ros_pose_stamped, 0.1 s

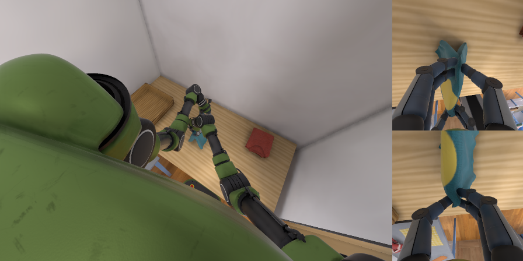R 417 263 196, 0 0 -100, -5 -100 0, 1, tips 0 -14 145, 12 6 146, -12 4 147. L 557 255 196, -1 -20 -98, -5 -98 20, 4, tips 0 13 145, 12 -8 146, -12 -8 146. Base. Camera 87 37 1018, 38 25 -89, 55 -84 0
right_pose: {position: {x: 0.4172, y: 0.2627, z: 0.1964}, orientation: {x: 1.000, y: -0.026, z: 0.000, w: 0.001}}
right_gripper: {position: 0.0013}
right_thumb: {thumb_x: 0.0000, thumb_y: -0.0137, thumb_z: 0.1445}
right_index: {index_x: 0.0115, index_y: 0.0058, index_z: 0.1464}
right_middle: {middle_x: -0.0115, middle_y: 0.0038, middle_z: 0.1465}
left_pose: {position: {x: 0.5573, y: 0.2551, z: 0.1957}, orientation: {x: 0.995, y: -0.026, z: -0.001, w: 0.099}}
left_gripper: {position: 0.0039}
left_thumb: {thumb_x: 0.0000, thumb_y: 0.0127, thumb_z: 0.1449}
left_index: {index_x: 0.0115, index_y: -0.0084, index_z: 0.1461}
left_middle: {middle_x: -0.0115, middle_y: -0.0083, middle_z: 0.1456}
base: {forward: 0.0000, left: 0.0000, turn_left: 0.000}

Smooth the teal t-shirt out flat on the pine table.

right_pose: {position: {x: 0.4165, y: 0.2625, z: 0.2174}, orientation: {x: 1.000, y: -0.026, z: -0.001, w: 0.002}}
right_gripper: {position: 0.0000}
right_thumb: {thumb_x: 0.0000, thumb_y: 0.0086, thumb_z: 0.1330}
right_index: {index_x: 0.0115, index_y: -0.0127, index_z: 0.1368}
right_middle: {middle_x: -0.0115, middle_y: -0.0144, middle_z: 0.1369}
left_pose: {position: {x: 0.5570, y: 0.2548, z: 0.2171}, orientation: {x: 0.992, y: -0.026, z: -0.004, w: 0.127}}
left_gripper: {position: 0.0000}
left_thumb: {thumb_x: 0.0000, thumb_y: -0.0097, thumb_z: 0.1336}
left_index: {index_x: 0.0115, index_y: 0.0091, index_z: 0.1382}
left_middle: {middle_x: -0.0115, middle_y: 0.0082, middle_z: 0.1381}
base: {forward: 0.0001, left: 0.0000, turn_left: 0.000}
